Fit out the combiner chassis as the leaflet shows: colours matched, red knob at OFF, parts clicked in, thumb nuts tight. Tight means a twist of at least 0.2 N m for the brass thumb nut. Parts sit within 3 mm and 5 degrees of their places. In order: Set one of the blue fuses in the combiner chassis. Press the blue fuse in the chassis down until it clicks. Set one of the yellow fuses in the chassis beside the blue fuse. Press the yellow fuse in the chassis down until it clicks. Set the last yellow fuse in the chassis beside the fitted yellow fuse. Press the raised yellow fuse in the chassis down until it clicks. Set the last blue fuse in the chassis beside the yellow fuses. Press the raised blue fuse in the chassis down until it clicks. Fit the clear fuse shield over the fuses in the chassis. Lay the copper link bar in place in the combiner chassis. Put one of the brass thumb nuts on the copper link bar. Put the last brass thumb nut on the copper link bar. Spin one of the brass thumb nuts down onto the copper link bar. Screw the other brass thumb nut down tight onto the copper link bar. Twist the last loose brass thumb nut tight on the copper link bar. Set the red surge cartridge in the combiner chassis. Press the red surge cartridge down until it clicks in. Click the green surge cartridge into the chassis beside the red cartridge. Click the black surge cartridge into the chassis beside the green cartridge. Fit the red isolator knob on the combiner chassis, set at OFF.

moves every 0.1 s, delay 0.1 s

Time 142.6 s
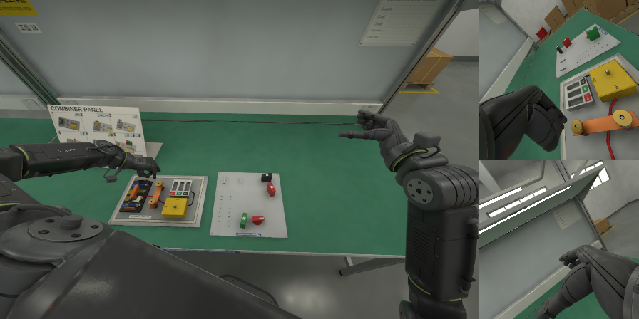C551 R567570335435526571572491569080t513490603i518589604m503590605r489590602l476588586e589617236 L409650349499600501408499461000t517463567i515460604m505463563r492467556l481467550e380558287

L519495514507499495500
L532492526511498491500
L543489536515496488500
L551485544518492484500
L554482549520488482500e510527511
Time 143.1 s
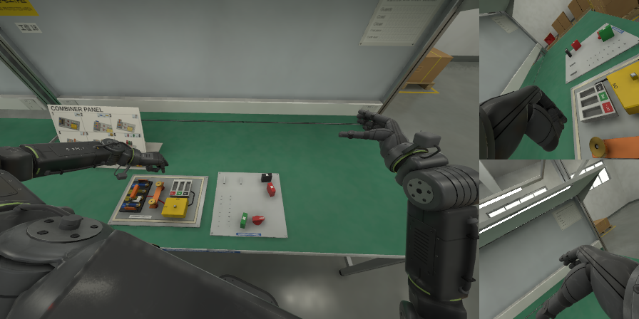C551 R567570335435526571572491569080t513490603i518589604m503590605r489590602l476588586e589617237 L419648358508599512409512460000t517463567i515460604m505463563r492467556l481467550e382561289

L552480552520483481500e511535508
L544482550517477482500e512539505
L530486545512471483500e512543500
L513495536505467485500e512545493
L496507523496465487500e511548484
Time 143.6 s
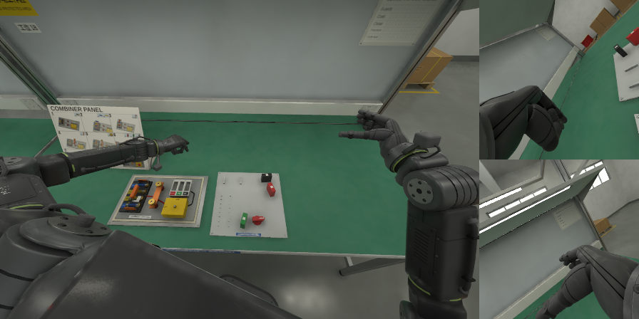C551 R567570335435526571572491569080t513490603i518589604m503590605r489590602l476588586e588617236 L440640383525587543434548442000t517463567i515460604m505463563r492467556l481467550e387578292

L480519507488467492500e510548477
L467527490483474500500e507543469
L460528475482487510500e503534466
L458523464482500517500e500525465
L461515458484511520500e498517467
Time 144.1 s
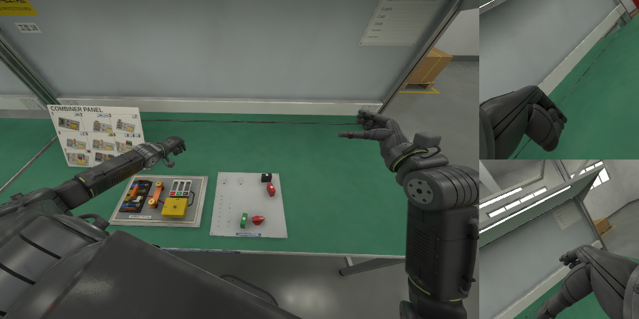C551 R567570335434526571571491569080t513490603i518589604m503590605r489590602l476588586e588617236 L431648384514592536463539415000t517463567i515460604m505463563r492467556l481467550e389592283

L465508454486518519500e497512468
L468502453488522516500e496507470
L472497454491524512500e496505472
L476492458493524509500e496502475
L481490463496523506500e496500479
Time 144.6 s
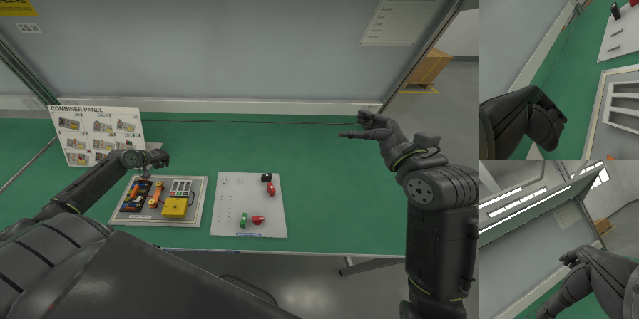C551 R567570335434526571571491569080t513490603i518589604m503590605r489590602l476588586e589617237 L414652363495599516434509425000t517463567i515460604m505463563r492467556l481467550e387597266

L485489470498520504500e496498483
L489491476499516503500e497498487
L492493484500511502500
L496496491500506501500
hold
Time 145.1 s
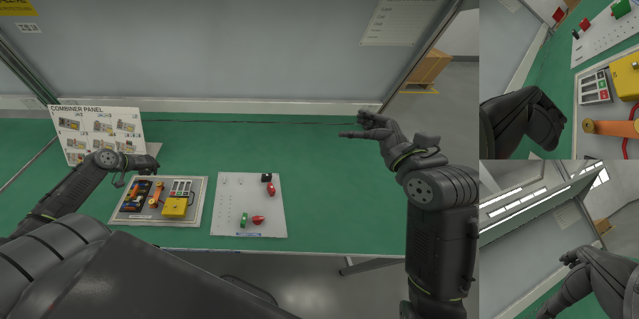C551 R567570335434526571571491569080t513490603i518589604m503590605r489590602l476588586e589617237 L408648352493599516418503443000t517463567i515460604m505463563r492467556l481467550e386597261

L500499498
hold
hold
L499498499502497496500
L498499500504494492500
L497500502506490487500
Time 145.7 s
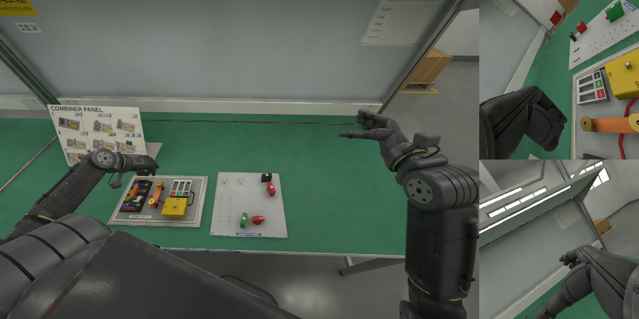C551 R567570335435526571572491569080t513490603i518589604m503590605r489590602l476588586e588617237 L408648351496599516418506443000t517463567i515460604m505463563r492467556l481467550e387598259

L496503503507488485500
L496510504507486483500
L496517504507486483500
L497524504506487483500
L497529503505488484500
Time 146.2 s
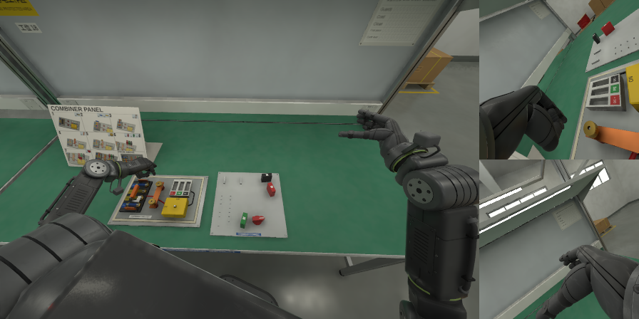C551 R567570335435526571572491569080t513490603i518589604m503590605r489590602l476588586e589617237 L407652354515595527434530431000t517463567i515460604m505463563r492467556l481467550e395608256

L498530501503492489500
L499527500502495494500
L500517499
hold
hold
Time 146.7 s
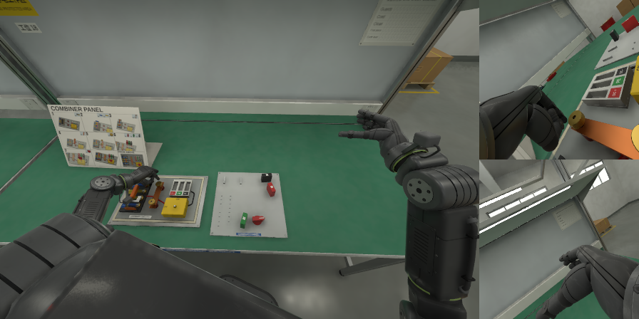C551 R567570335435526571572491569080t513490603i518589604m503590605r489590602l476588586e588617237 L406663355525591533446541427000t517463567i515460604m505463563r492467556l481467550e402615257

hold
L506499492
L510499486
L512499484
L511499486
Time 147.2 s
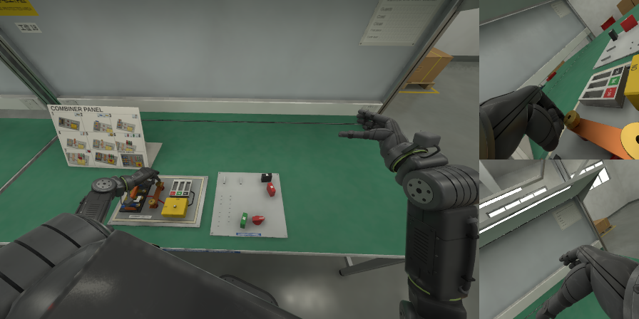C551 R567570335435526571572491569080t513490603i518589604m503590605r489590602l476588586e589617237 L408663352524591533446541427000t517463567i515457605m505463563r492467556l481467550e403615253

L509499487i500504499
L507499486500501501500i500505499
L502499485
L497499485i501506498
L493500486i501507498
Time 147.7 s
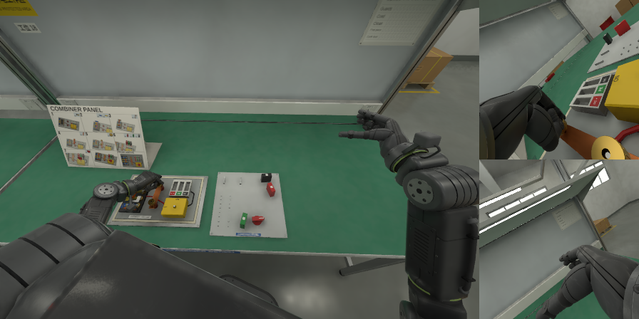C551 R567570335435526571572491569080t513490603i518589604m503590605r489590602l476588586e588617236 L411663348524592532445540427000t517463567i513454606m505463563r492467556l481467550e403615249

L490500486i501508498
L492500486i501508497
L493500488
L489500496i499500500
L482499507i499496502
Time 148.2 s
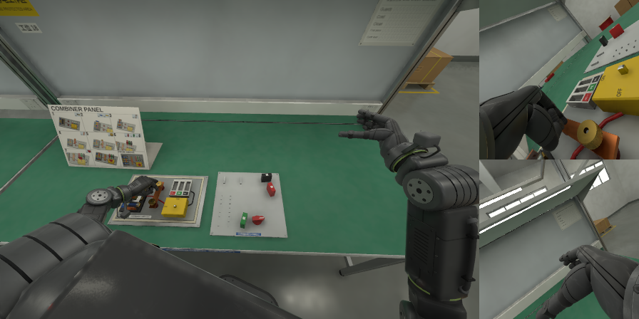C551 R567570335435526571572491569080t513490603i518589604m503590605r489590602l476588586e589617237 L409663343524592532445540427000t517463567i515464603m505463563r492467556l481467550e403615244

L481499519
L487499528
L500499529
L512498524
L518498509
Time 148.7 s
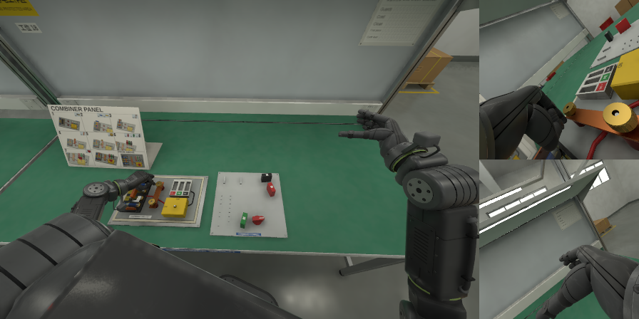C551 R567570335435526571572491569080t513490603i518589604m503590605r489590602l476588586e589617237 L404664352524592532445540427000t517463567i515461604m505463563r492467556l481467550e402615256

L518498494e501501490
L514499487e501500485
L511500486e501500486
L509500487
L507499486i501505499
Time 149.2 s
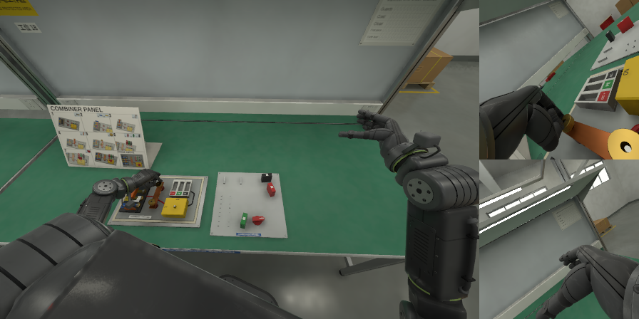C551 R567570335435526571572491569080t513490603i518589604m503590605r489590602l476588586e589617236 L409663351523592532445540427000t517463567i514454606m505463563r492467556l481467550e403615252

L503499485i501507498
L498500485i501509497
L493500485
L490500485i502510497
L491499486i502509497
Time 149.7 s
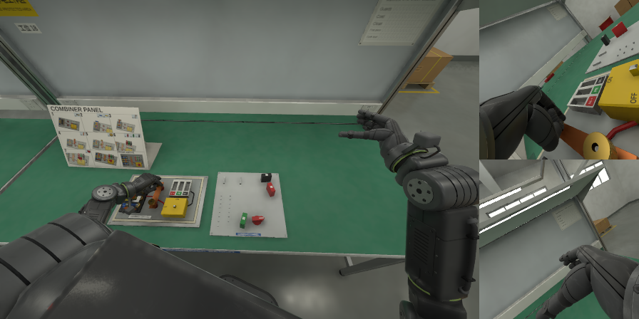C551 R567570335434525571572491569080t513490603i518589604m503590605r489590602l476588586e588617237 L410663345524592532445540427000t517463567i514456606m505463563r492467556l481467550e402615246

L493499488i501508497
L489499496i499499500
L482499506i499497501
L481499519i499496502
L487499528i500498501
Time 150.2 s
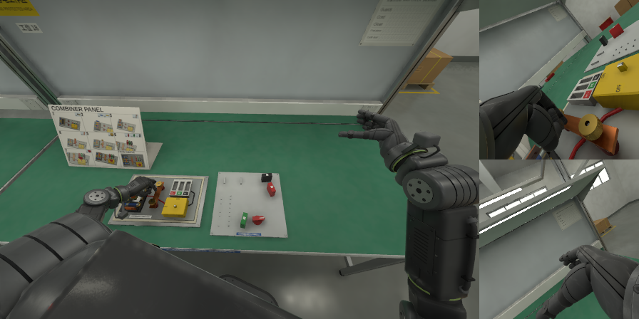C551 R567570335435526571572491569080t513490603i518589604m503590605r489590602l476588586e588617237 L405663344524592532445540427000t517463567i515462604m505463563r492467556l481467550e402614248

L500499530
L512499524
L518499509i500499500
L518499494
L514499487
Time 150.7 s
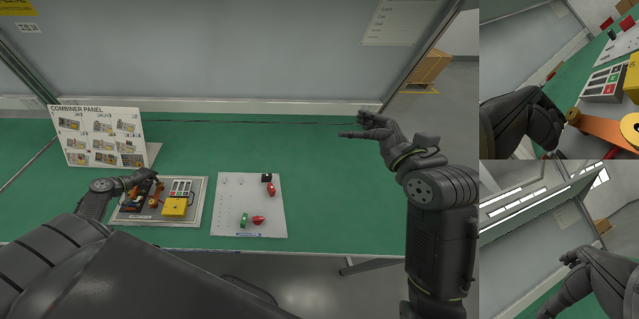C551 R567570335435526571572491569080t513490603i518589604m503590605r489590602l476588586e589617236 L407664353524592532445540427000t517463567i515461604m505463563r492467556l481467550e402615255

L512499486
L509499486i500503499
L506499485i500505499
L502500485i501506498
L497500485i501506498
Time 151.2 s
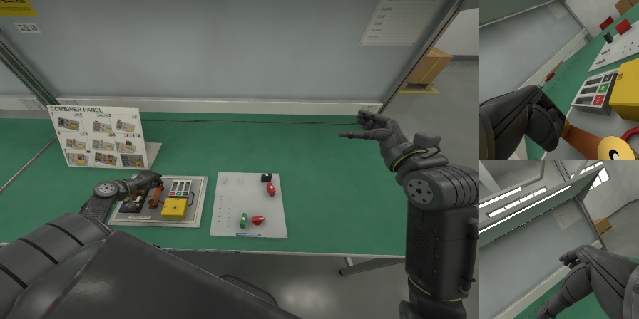C551 R567570335435526571572491569080t513490603i518589604m503590605r489590602l476588586e588617236 L411664348523592532445540427000t517463567i514455606m505463563r492467556l481467550e403615249

L493499486i501509497e497497490
L491499485i501510497e497496489
L492499486i502511496e498497489
L492499488i501506498e499498491
L487500496e497498500
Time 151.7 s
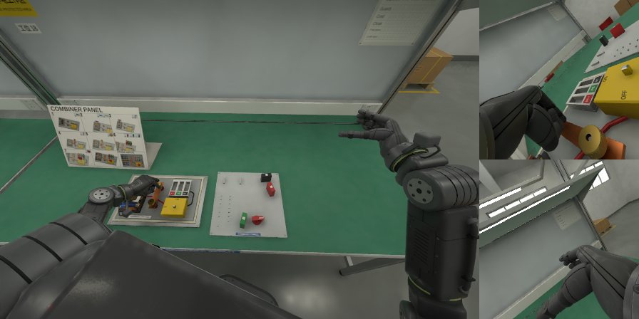C551 R567570335434526571572491569080t513490603i518589604m503590605r489590602l476588586e588617237 L409663343524592532445540427000t517463567i515463603m505463563r492467556l481467550e402614244

L481500506i499497501e495498512
L481499519i499498501e494498525
L488499528e496499532
L500499529e499500529
L511499525e502502522
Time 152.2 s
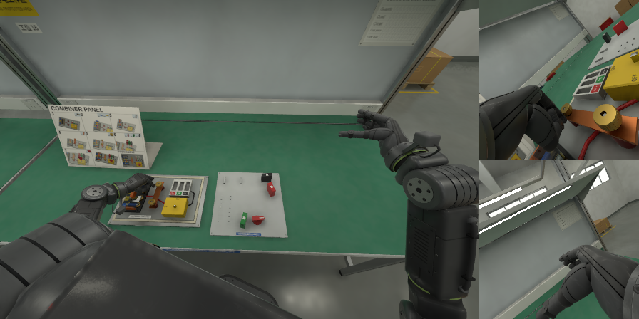C551 R567570335435526571572491569080t513490603i518589604m503590605r489590602l476588586e588617237 L403664349524592532445540427000t517463567i514460605m505463563r492467556l481467550e401614254

L513498515e502502512
Le501501505
hold
hold
hold
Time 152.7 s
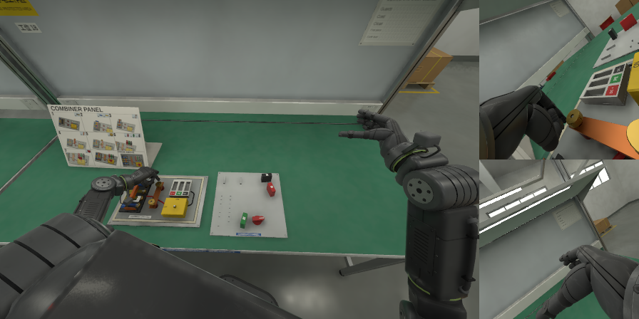C551 R567570335435526571572491569080t513490603i518589604m503590605r489590602l476588586e588617237 L406663355524592532445540427000t517463567i514460605m505463563r492467556l481467550e401614257

L505500493501500499500
L509500487
L512500485501499499500
L511500486
L510500487
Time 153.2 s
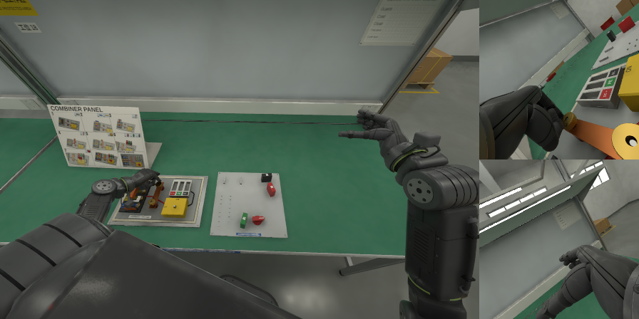C551 R567570335435526571572491569080t513490603i518589604m503590605r489590602l476588586e589617237 L409664351524591533446541427000t517463567i514455606m505463563r492467556l481467550e403615252

L507499486i501504499
L502499486
L497499486i501506498
L493500486i501507498
L491500486i501509497
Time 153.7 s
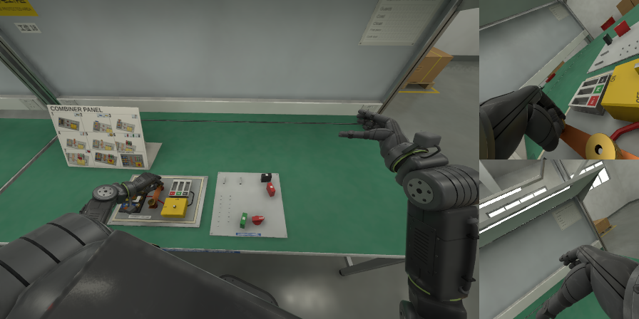C551 R567570335434526571572491569080t513490603i518589604m503590605r489590602l476588586e588617237 L410664347524591533446541427000t517463567i514452607m505463563r492467556l481467550e403615247

L492500485i501510497
L493499488500500500500i501509497
L488500496i501506498
L482499507i499500500
L481499519i499498501
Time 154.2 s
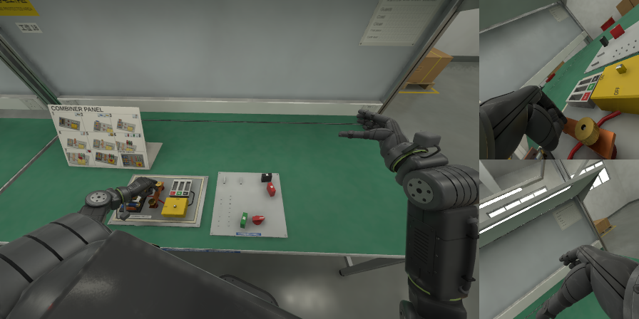C551 R567570335435526571572490569080t513490603i518589604m503590605r489590602l476588586e589617237 L407664343525591533446541427000t517463567i515463603m505463563r492467556l481467550e403615246

L486499528i499497501
L500499529
L512499524
L518498508
L518498494e500500490
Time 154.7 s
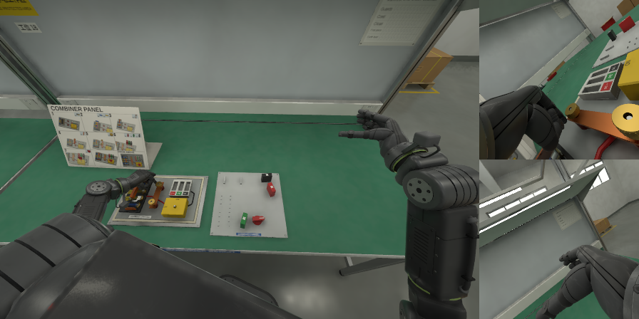C551 R567570335435526571572491569080t513490603i518589604m503590605r489590602l476588586e589617237 L404664353525591533446541427000t517463567i515461604m505463563r492467556l481467550e402615256

L514499487e500500485
L511499487i500499500
L509500487
L507499486
L503500485
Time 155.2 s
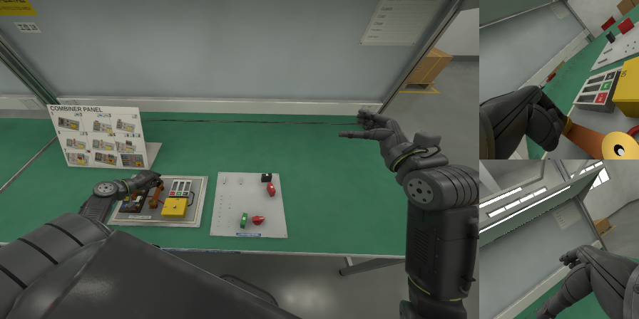C551 R567570335435526571572491569080t513490603i518589604m503590605r489590602l476588586e588617236 L410664350524591533446541427000t517463567i514454606m505463563r492467556l481467550e403615250

L498500484i501506498
L493500485i501507498
L490500485
L491500486i500505498
L493500488i500505498
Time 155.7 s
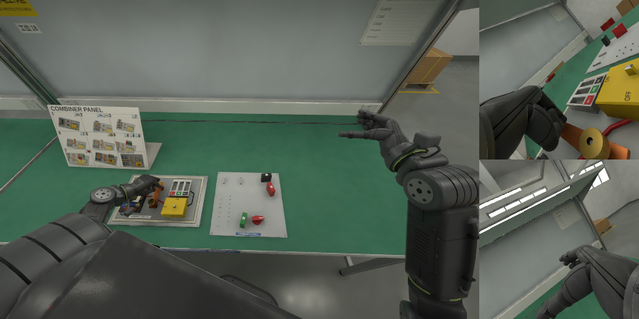C551 R567570335434525571572491569080t513490603i518589604m503590605r489590602l476588586e588617237 L409664344524591533446541427000t517463567i515461604m505463563r492467556l481467550e403615245

L489499496i500499500
L482499506i500499500
L481499519
L487499528
L500499530
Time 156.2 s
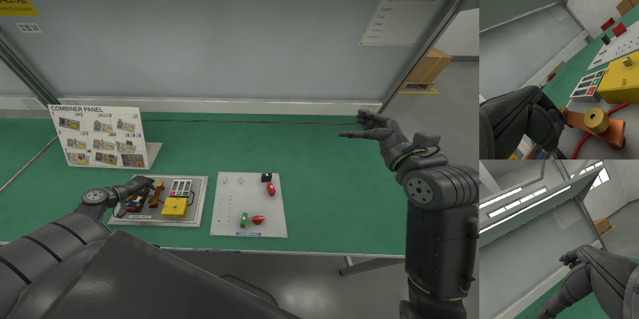C551 R567570335435526571572491569080t513490603i518589604m503590605r489590602l476588586e588617237 L403664347525591533446542427000t517464568i515463603m505463563r492467556l481467550e402614252

L512499524
L517499508
L517498494
L514498487
L513499486i500499500
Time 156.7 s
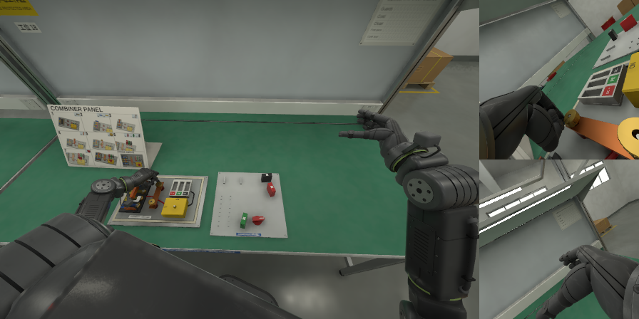C551 R567570335435526571572491569080t513490603i518589604m503590605r489590602l476588586e588617236 L407664353524591533446541427000t517464568i515462604m505463563r492467556l481467550e402615254

L511500485i500501500
L508499484
L502499484i501505499
L497500485i501505499
L493500486
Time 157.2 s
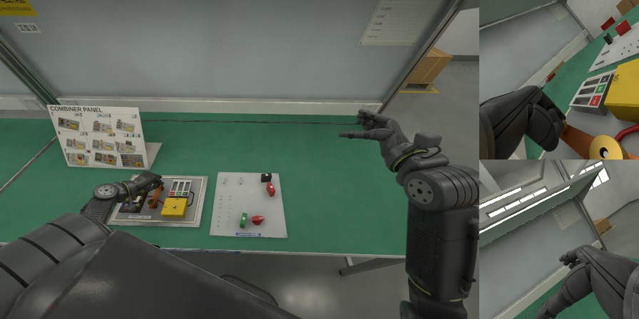C551 R567570335434525571572491569080t513490603i518589604m503590605r489590602l476588586e588617237 L411664348524591533446541427000t517463567i514454606m505463563r492467556l481467550e403615248

L491500486i500507498e496495490
L492500486i500507498e496495490
L492499488i501508497e497496491
L487500496
L481500506i500499500
